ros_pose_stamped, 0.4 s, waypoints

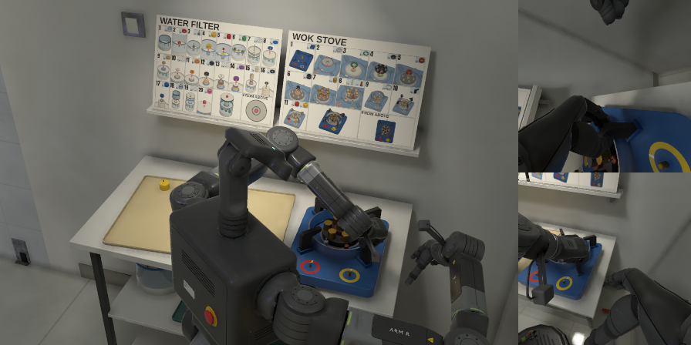R 478 -138 200, -35 36 -86, 83 55 -11, 96, tips 15 -12 123, 21 106 124, 4 106 125, -13 107 122, -28 104 102. L 513 66 124, 9 46 -89, -99 14 -3, 9, tips 14 -35 124, 23 -59 125, 6 -59 125, -11 -43 56, -22 -42 51. Base. Camera -543 -887 1309, 48 68 -56, 82 -57 0
right_pose: {position: {x: 0.4784, y: -0.1380, z: 0.1997}, orientation: {x: -0.468, y: -0.845, z: -0.073, w: 0.250}}
right_gripper: {position: 0.0960}
right_thumb: {thumb_x: 0.0149, thumb_y: -0.0120, thumb_z: 0.1231}
right_index: {index_x: 0.0211, index_y: 0.1056, index_z: 0.1242}
right_middle: {middle_x: 0.0040, middle_y: 0.1063, middle_z: 0.1253}
right_ring: {ring_x: -0.0125, ring_y: 0.1067, ring_z: 0.1216}
right_little: {little_x: -0.0281, little_y: 0.1044, little_z: 0.1022}
left_pose: {position: {x: 0.5126, y: 0.0656, z: 0.1240}, orientation: {x: -0.638, y: 0.732, z: 0.146, w: 0.190}}
left_gripper: {position: 0.0088}
left_thumb: {thumb_x: 0.0145, thumb_y: -0.0350, thumb_z: 0.1239}
left_index: {index_x: 0.0234, index_y: -0.0587, index_z: 0.1253}
left_middle: {middle_x: 0.0061, middle_y: -0.0590, middle_z: 0.1251}
left_ring: {ring_x: -0.0105, ring_y: -0.0431, ring_z: 0.0556}
left_little: {little_x: -0.0220, little_y: -0.0416, little_z: 0.0506}
base: {forward: 0.0000, left: 0.0000, turn_left: 0.000}

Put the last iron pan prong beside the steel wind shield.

right_pose: {position: {x: 0.4785, y: -0.1373, z: 0.1997}, orientation: {x: -0.469, y: -0.844, z: -0.071, w: 0.250}}
left_pose: {position: {x: 0.5126, y: 0.0656, z: 0.1140}, orientation: {x: -0.638, y: 0.732, z: 0.146, w: 0.190}}
left_gripper: {position: 0.0000}
left_thumb: {thumb_x: 0.0154, thumb_y: -0.0521, thumb_z: 0.1178}
left_index: {index_x: 0.0223, index_y: -0.0496, index_z: 0.1212}
left_middle: {middle_x: 0.0056, middle_y: -0.0505, middle_z: 0.1211}
left_ring: {ring_x: -0.0108, ring_y: -0.0434, ring_z: 0.0553}
left_little: {little_x: -0.0215, little_y: -0.0415, little_z: 0.0506}
